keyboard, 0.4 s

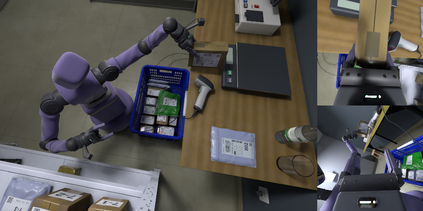R -264 689 116, 92 -11 37, 27 87 -42, 68. L 174 573 486, 76 62 -20, -18 -9 -98, 57. Camera 1456, -2 94 33, 100 2 0

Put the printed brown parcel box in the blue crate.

L> a33 r25 s10 k21 e2 l17 x7
